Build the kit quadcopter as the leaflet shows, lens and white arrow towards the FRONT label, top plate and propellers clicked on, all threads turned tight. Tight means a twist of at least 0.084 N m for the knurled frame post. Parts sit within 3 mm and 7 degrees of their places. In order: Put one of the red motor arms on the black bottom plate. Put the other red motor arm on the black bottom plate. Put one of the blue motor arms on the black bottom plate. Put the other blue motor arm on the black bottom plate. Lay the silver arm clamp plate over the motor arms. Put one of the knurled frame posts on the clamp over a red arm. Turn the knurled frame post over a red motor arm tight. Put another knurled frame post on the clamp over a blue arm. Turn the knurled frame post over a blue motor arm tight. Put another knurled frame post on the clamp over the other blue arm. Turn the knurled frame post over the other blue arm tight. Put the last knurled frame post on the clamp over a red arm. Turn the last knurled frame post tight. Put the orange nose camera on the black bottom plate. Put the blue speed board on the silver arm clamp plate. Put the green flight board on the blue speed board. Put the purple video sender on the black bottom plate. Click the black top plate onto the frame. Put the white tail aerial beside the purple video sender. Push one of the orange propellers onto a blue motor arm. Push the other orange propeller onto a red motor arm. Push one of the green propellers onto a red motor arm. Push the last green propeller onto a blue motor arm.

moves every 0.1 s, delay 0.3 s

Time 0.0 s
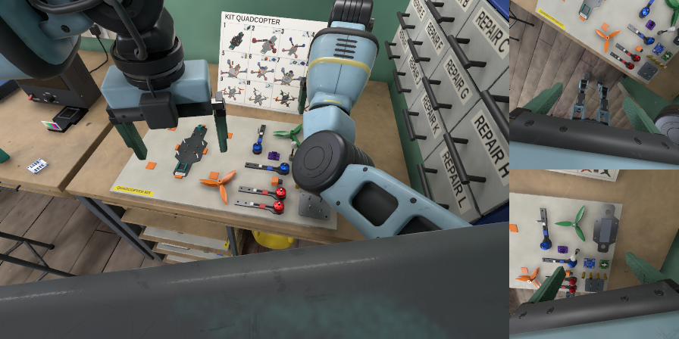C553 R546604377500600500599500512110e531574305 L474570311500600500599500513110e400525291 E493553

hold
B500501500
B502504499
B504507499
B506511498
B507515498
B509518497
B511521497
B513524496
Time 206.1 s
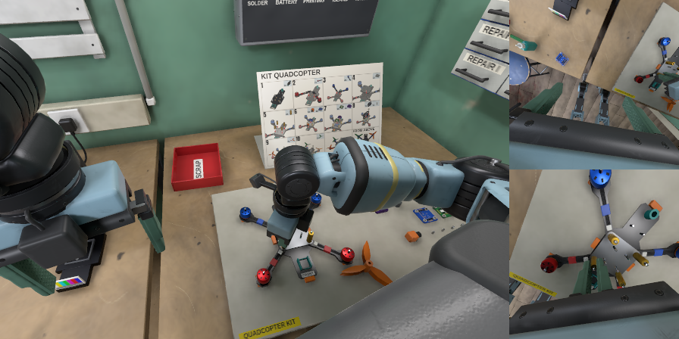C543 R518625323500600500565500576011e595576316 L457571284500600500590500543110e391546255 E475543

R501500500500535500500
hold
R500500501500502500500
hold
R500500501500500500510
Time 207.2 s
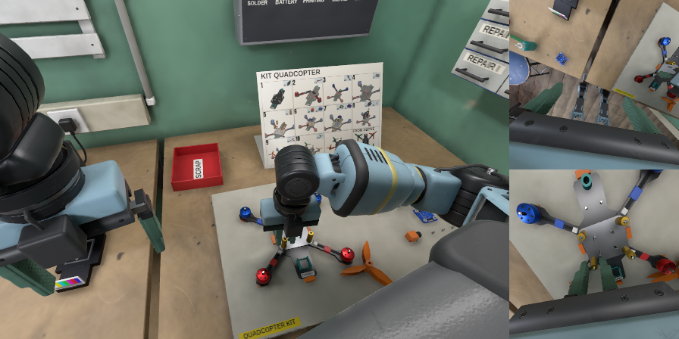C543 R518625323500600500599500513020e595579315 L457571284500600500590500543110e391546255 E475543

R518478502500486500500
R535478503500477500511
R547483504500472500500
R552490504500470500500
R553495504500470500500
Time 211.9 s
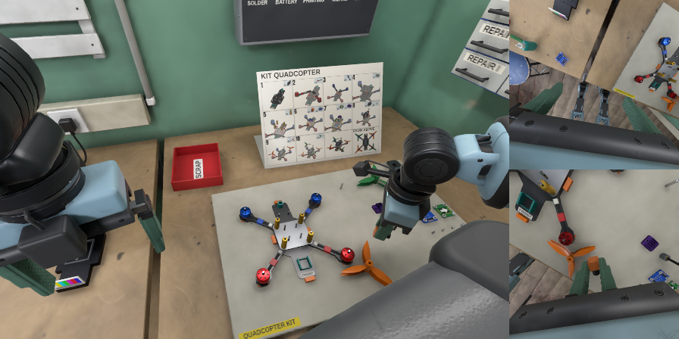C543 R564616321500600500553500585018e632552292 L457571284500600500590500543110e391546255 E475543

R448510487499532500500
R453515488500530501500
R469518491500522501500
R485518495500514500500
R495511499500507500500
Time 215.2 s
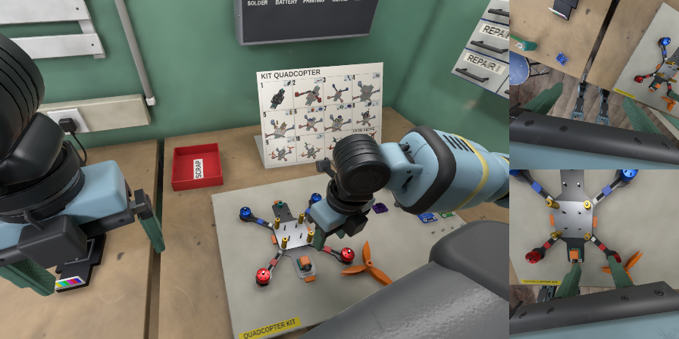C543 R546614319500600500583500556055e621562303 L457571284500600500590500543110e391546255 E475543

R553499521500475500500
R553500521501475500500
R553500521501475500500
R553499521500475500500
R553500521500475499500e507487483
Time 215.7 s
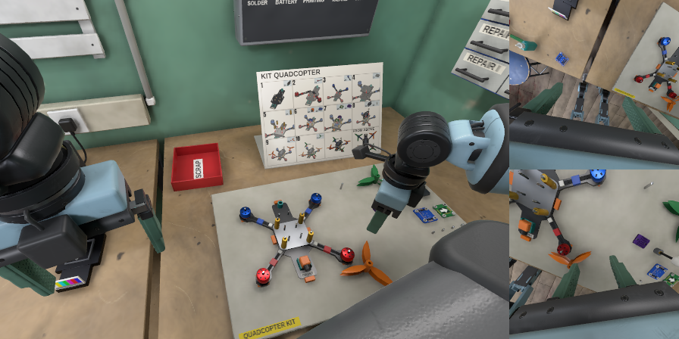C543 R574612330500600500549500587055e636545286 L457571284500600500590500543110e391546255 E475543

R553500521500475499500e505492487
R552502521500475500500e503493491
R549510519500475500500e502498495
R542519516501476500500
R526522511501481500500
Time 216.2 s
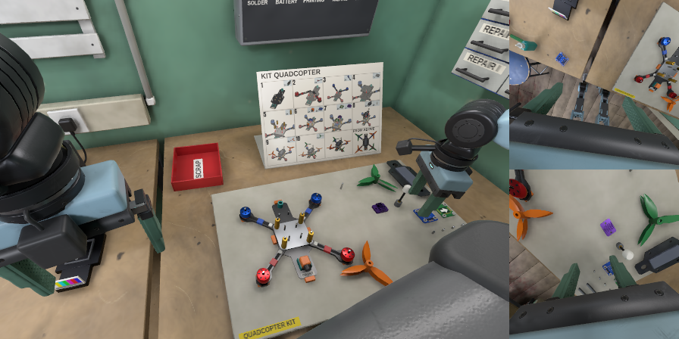C543 R603613342500600499505501600055e639537277 L457571283500600500590500543110e391546255 E475543

R511522505500487499500
R503513501
R500505500
hold
hold
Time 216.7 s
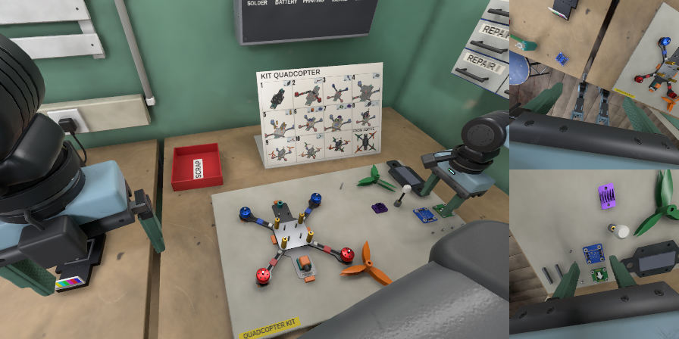C543 R615622347500600499476501597055e639539279 L457571284500600500590500543110e391546255 E475543

R500509500
R500518500
R500522500500499500500
R500520500
R499516500
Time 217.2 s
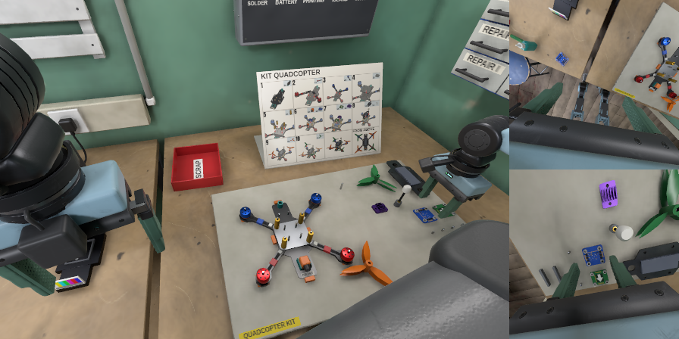C543 R615626347500600499476501597055e638541280 L457571284500600500590500543110e391546255 E475543

R500512500
R500507500
hold
hold
R500499499500500500460
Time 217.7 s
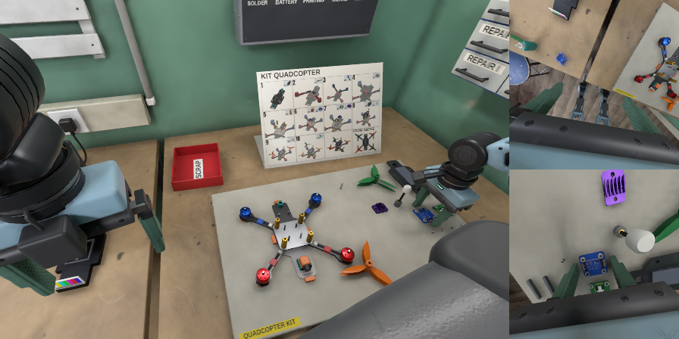C543 R615634347500600500476500597055e637543282 L457571284500600500590500543110e391546255 E475543

R500500500500500500460
R500500500500500500460
R500500500500500500490
R500500500500500500490
R500500500500500500490
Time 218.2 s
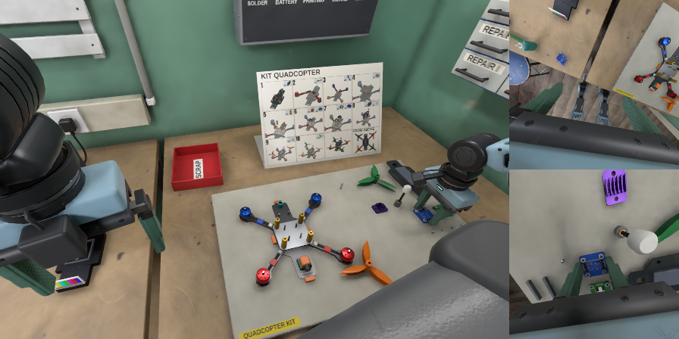C543 R615634347500600500476500597042e637543282 L457571284500600500590500543110e391546255 E475543

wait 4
R500490500
R499478500
R496463499
R490454498
R478456497
R466465495
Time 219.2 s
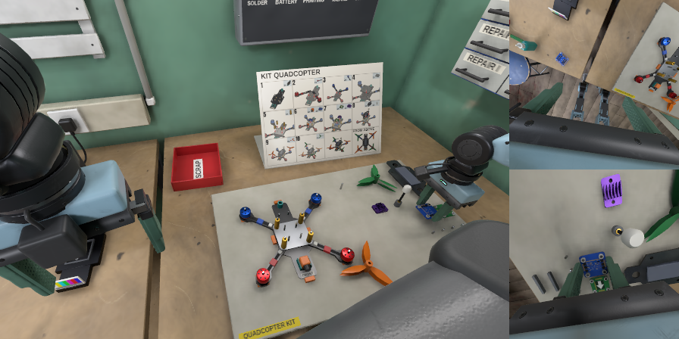C543 R614625346500600500476500597042e638540280 L457571284500600500590500543110e391546255 E475543

R455480493
R448493491
R445500491
R445500491
R445500491
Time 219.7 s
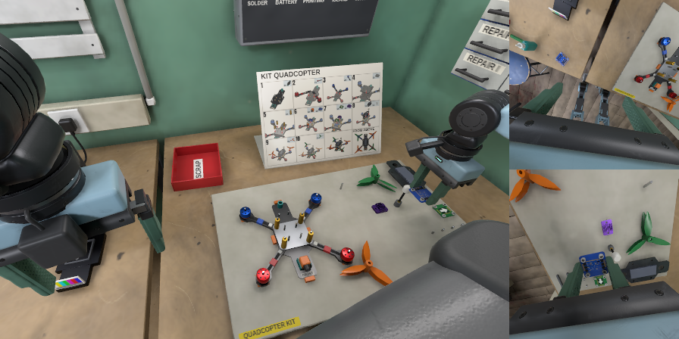C543 R595610343500600500476500597042e638540281 L457571284500600500590500543110e391546255 E475543

R446500491500501501500
R446501491
R445501490500500500500e473525532
R445502490
R445502491
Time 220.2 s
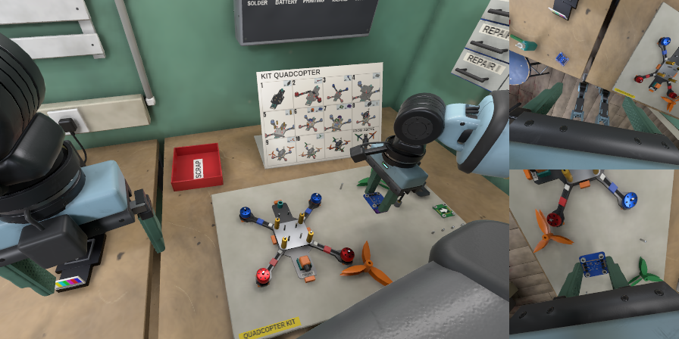C543 R566610338500600500477500597042e629553295 L457571284500600500590500543110e391546255 E475543

R446506491
R447510491
R452518491
R459525493
R474526495
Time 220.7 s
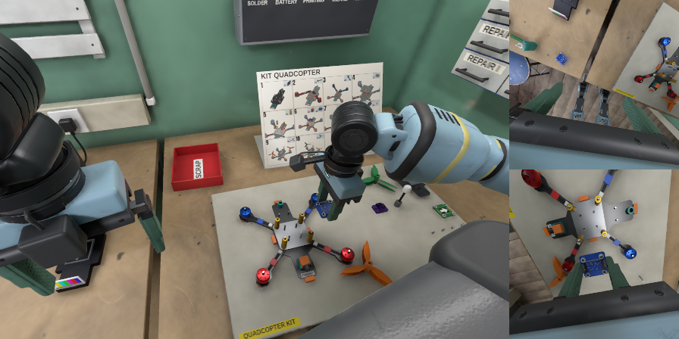C543 R536612333500600500476500597042e609567311 L457571284500600500590500543110e391546255 E475543

R489521498
R498512500
hold
hold
hold
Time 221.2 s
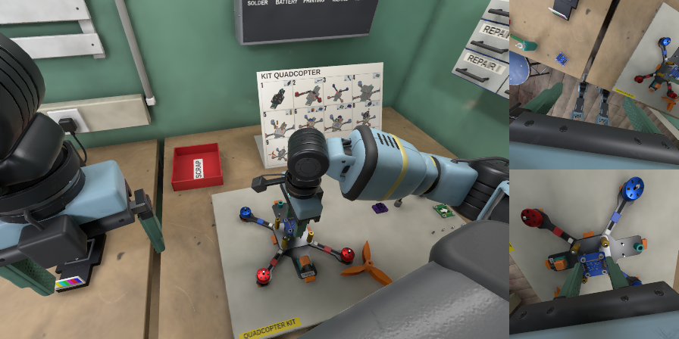C543 R524623331500600500476500597042e599575315 L457571284500600500590500543110e391546255 E475543

R501502499
R501503499
R500504500e500498501
R500506501
R500507500
R500508500
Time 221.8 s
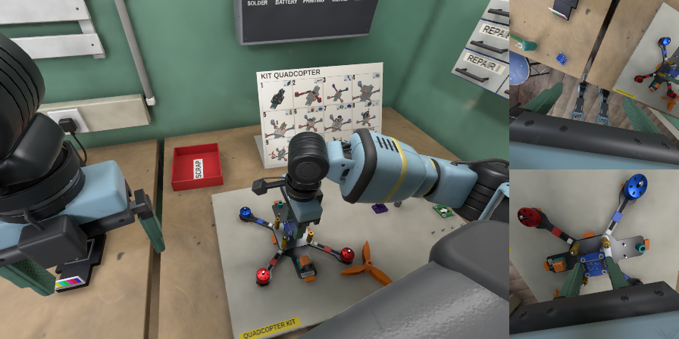C543 R524624331500600500476500597042e599575315 L457571284500600500590500543110e391546255 E475543

R500509500
R500508500
R500508500
R500508500
R500505500
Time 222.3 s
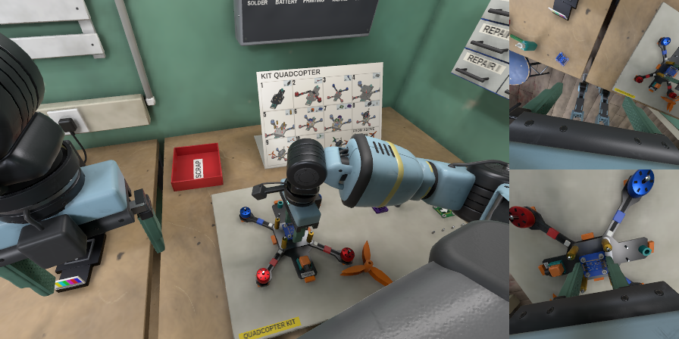C543 R524629331500600500476500597042e599576314 L457571283500600500590500543110e391546255 E475543

hold
hold
R500501500500499500510
hold
R500500500
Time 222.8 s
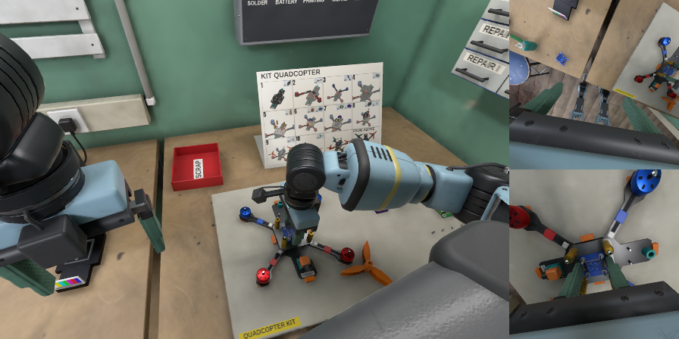C543 R524631331500600500476500597042e599577314 L457571283500600500590500543110e391546255 E475543

hold
R500495500
R501486500
R506474501
R516465503
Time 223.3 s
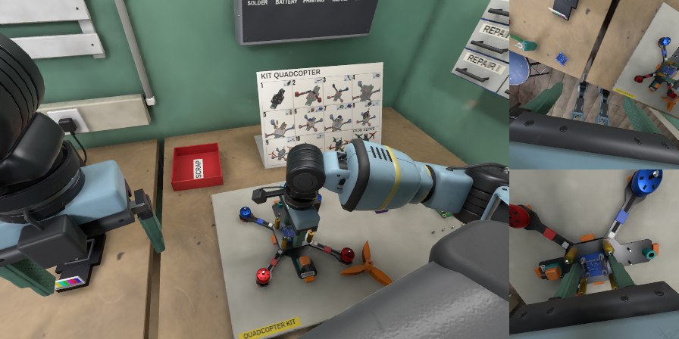C543 R524630331500600500475500597052e599577314 L457571283500600500590500543110e391546255 E475543

R528464506
R540472507
R547480508
R550487509
R551493510
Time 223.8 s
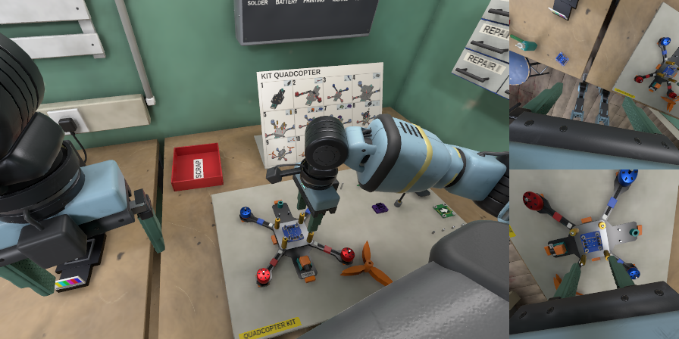C543 R536614333500600500475500597052e609568311 L457571283500600500590500543110e391546255 E475543

R552497510
R553498510
R553499509
R552500509
R552500510
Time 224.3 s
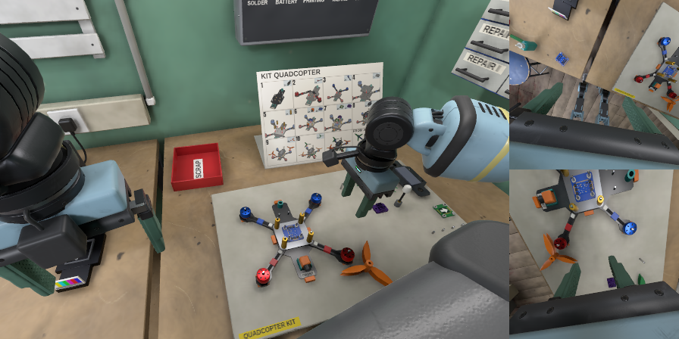C543 R563610338500600500475500597052e628554296 L457571283500600500590500543110e391546255 E475543

R552500510
R552500510
R553501509
R553502509e507488483
R552504509
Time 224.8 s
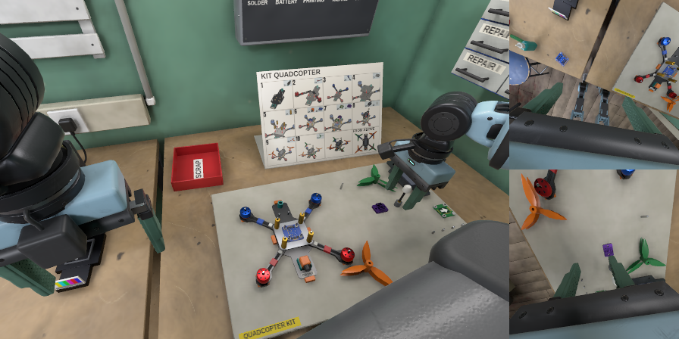C543 R592610343500600500475500597052e637542283 L457571283500600500590500543110e391546255 E475543

R551506510
R550512509
R546519508
R535522506
R519521504
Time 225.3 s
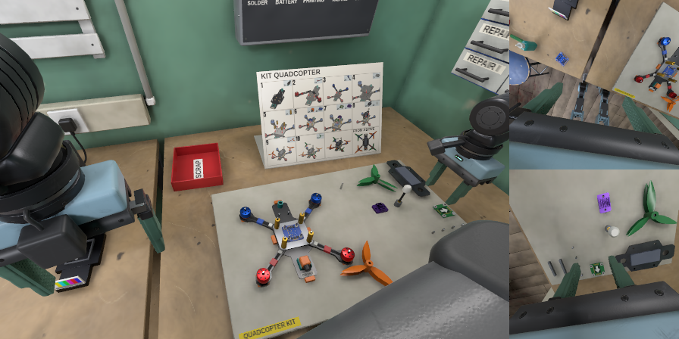C543 R619613348499600500475500597052e639537277 L457571283500600500590500543110e391546255 E475543

R507515502
R502507500
hold
R500500500
hold
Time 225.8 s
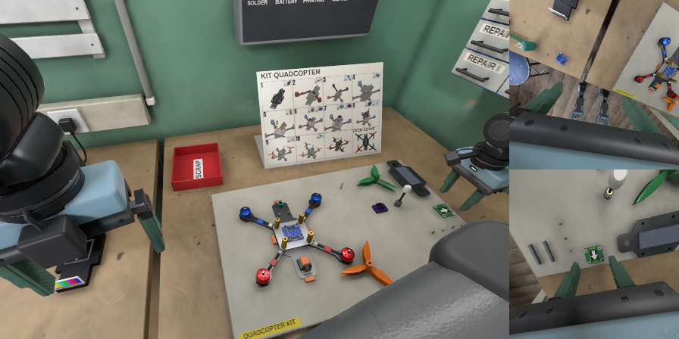C543 R630622350500600500475500597052e639539279 L457571283500600500590500543110e391546255 E475543

R500505500
R500513500
R500519500
R500521500
R500519499
R500515500
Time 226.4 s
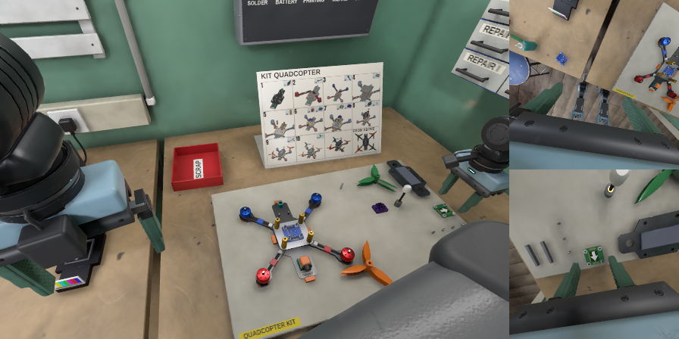C543 R630626350500600500475500597052e638541280 L457571283500600500590500543110e391546255 E475543

R500509500
hold
hold
R500500500500500500460
R500500500500500500460
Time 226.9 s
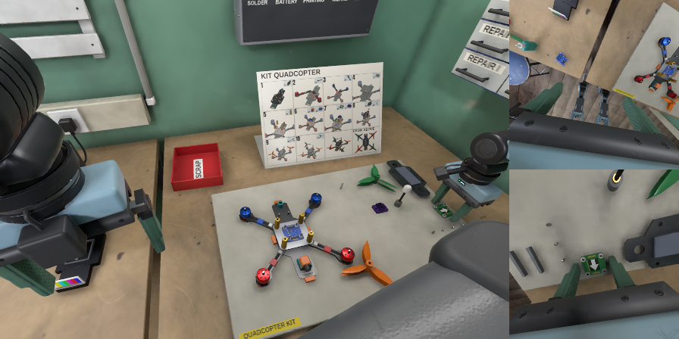C543 R630634350500600500475500597052e637543282 L457571283500600500590500543110e391546255 E475543

R500500500500500500460
R500500500500500500490
R500500500500500500490
R500500500500500500490
hold
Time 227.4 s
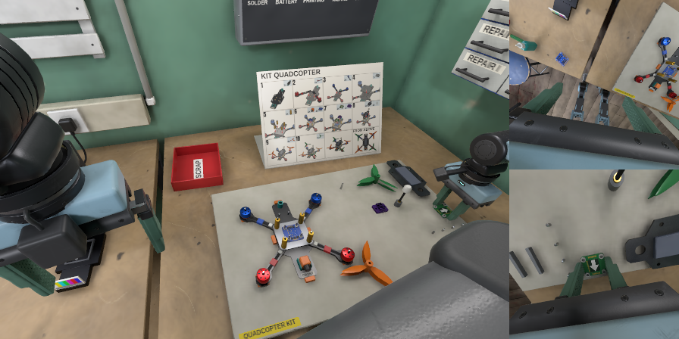C543 R630634350500600500475500597038e637543282 L457571283500600500590500543110e391546255 E475543

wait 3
R500490500500503500500
R498479500500506500500
R490467498500511500500
R480460496500516500500
R468462494500519500500
R457471493499520500500
R451481492499520500500
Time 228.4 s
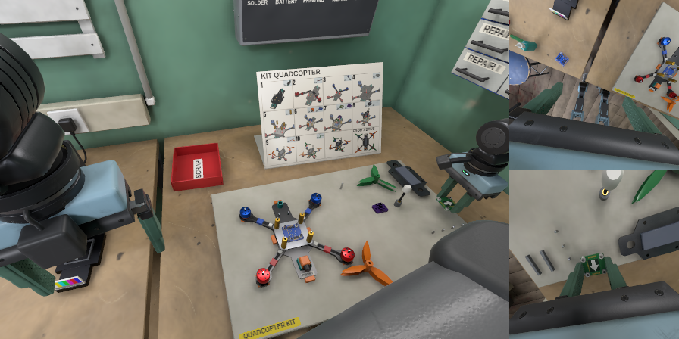C543 R625621349500600500491500600038e639538278 L457571283500600500590500543110e391546255 E475543

R448488491500520501500
R447493491500520501500
R447496491500520500500
R446499490500520500500
R447500490500521501500
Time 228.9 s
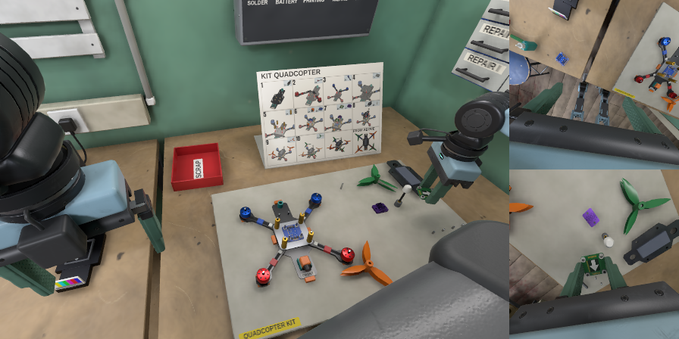C543 R597611344500600500531500595038e638539280 L457571283500600500590500543110e391546255 E475543

R447500490500521501500
R447500491500520500500e482525528
R446501490499520500500
R446500491499520501500
R447502490500520500500
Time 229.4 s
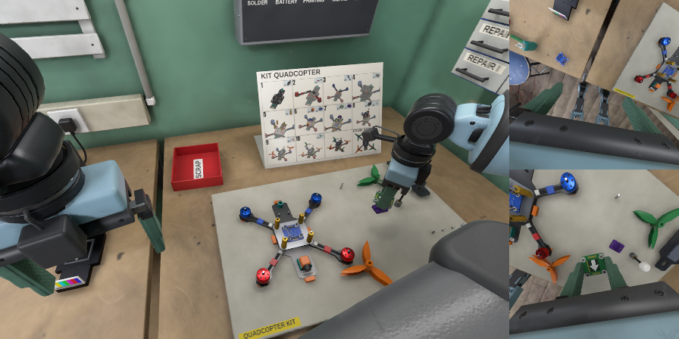C543 R571610340500600500561499579038e632550292 L457571283500600500590500543110e391546255 E475543

R447503490500520500500
R447506490500520501500
R448510491500521501500
R452517492500520500500
R458523492500518500500
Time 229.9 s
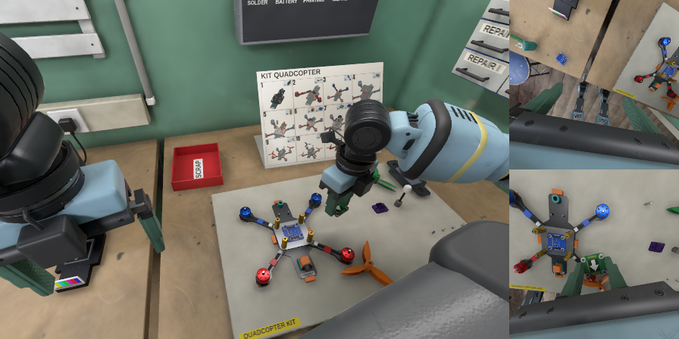C543 R542612334500600500586500551038e614565308 L457571283500600500590500543110e392546255 E475543

R474524495500514501500
R489521498500509501500
R498512499
R500504500500501500500
hold
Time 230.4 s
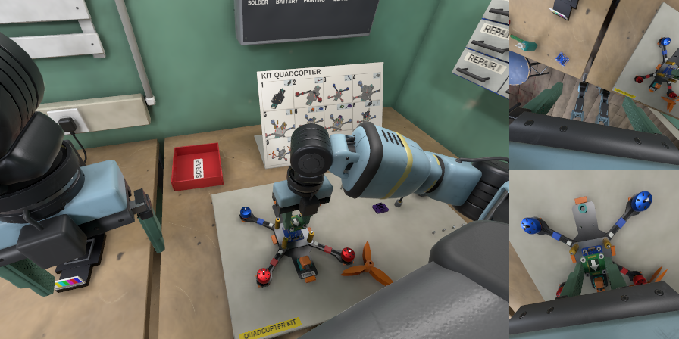C543 R525622331500600500597500525038e600576314 L457571283500600500590500543110e392546255 E475543

hold
R500501499500499500500
R500503499
R500505500500499500500
R500506500
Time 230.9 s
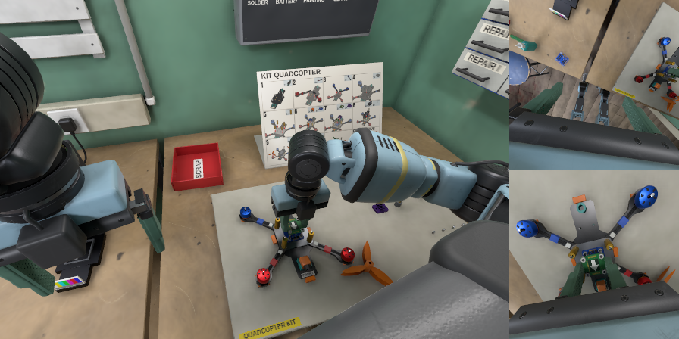C543 R524624331500600500597500525038e599576314 L457571283500600500590500543110e391546255 E475543

R500507500
R500507500
R500507500
R500507500
R500505500
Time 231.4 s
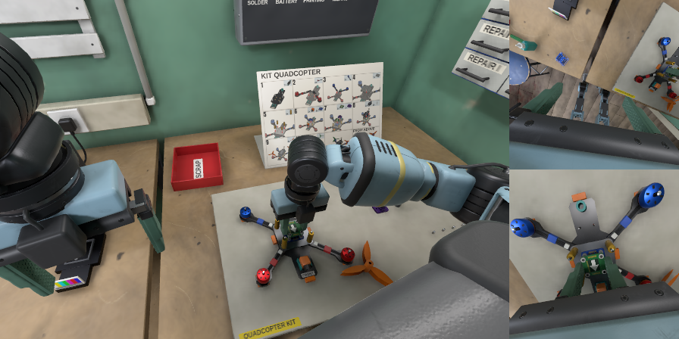C543 R524627331500600500597500525038e599577314 L457571283500600500590500543110e391546255 E475543

hold
hold
R500501500500500500510
hold
hold
hold
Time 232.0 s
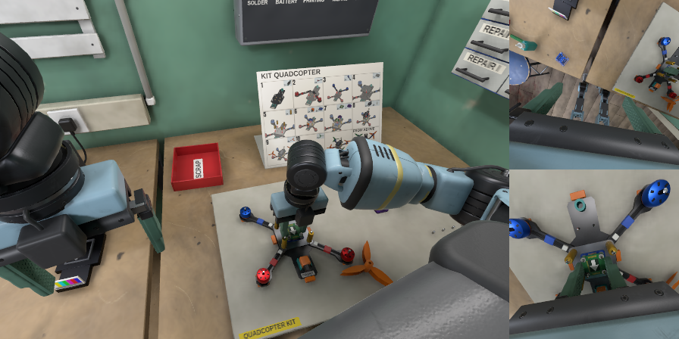C543 R524628331500600500597500525038e599578313 L457571283500600500590500543110e391546255 E475543

R501494500
R501485500e501491503
R505473502
R514463505
R527463509
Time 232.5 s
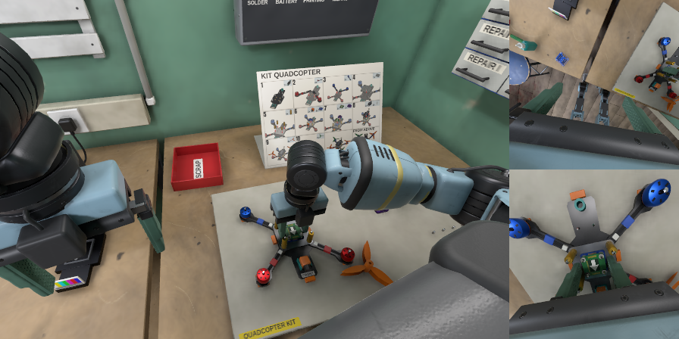C543 R525627331500600500597500525048e600577314 L457571283500600500590500543110e391546255 E475543

R539470513
R546479516
R550487517
R551494518
R552498518
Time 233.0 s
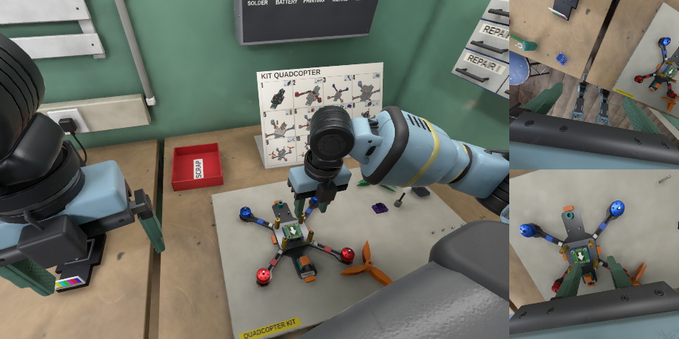C543 R538610336500600500597500525048e612566310 L457571284500600500590500543110e391546255 E475543

R552500518500501500500
R551501518
R551503517
R550505517500500499500
R542506514
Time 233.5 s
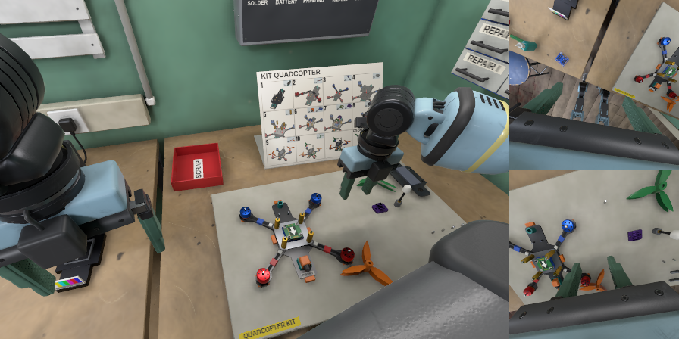C543 R565608345499600500597501524048e628555297 L457571284500600500590500543110e391546255 E475543

R528508510
R515508505
R506504502
hold
R500500500
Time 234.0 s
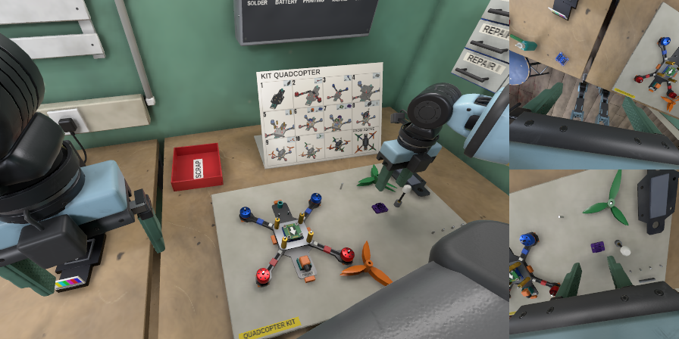C543 R586611352500600500597500524048e632550291 L457571284500600500590500543110e391546255 E475543

hold
R500506500
R500515500
R500527500
R500537500
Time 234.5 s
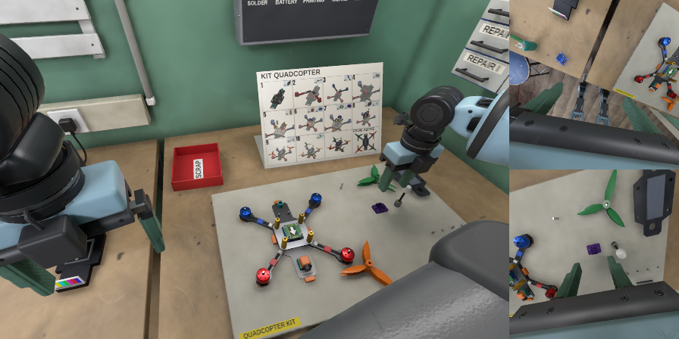C543 R587613353500600500597500524048e633550291 L457571284500600500590500543110e391546255 E475543

R500537500
R500529500
R500520500
R500515499
R500510499
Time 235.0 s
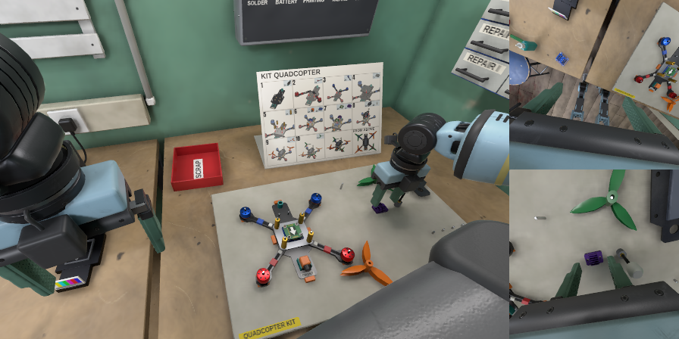C543 R587629353500600500597500524048e631555292 L457571283500600500590500543110e391546255 E475543

hold
hold
R500500500500500500460
R500500500500500500460
R500500500500500500460
